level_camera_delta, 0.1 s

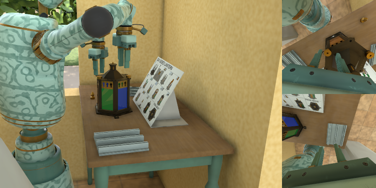R -64 235 1176, 0 100 -1, 57 0 -82, 34. L -206 332 1453, 1 100 0, 44 0 90, 44. Base. Camera 1336, 1 29 96, 100 -2 0

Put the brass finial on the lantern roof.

R500500501 L486485545500488500499
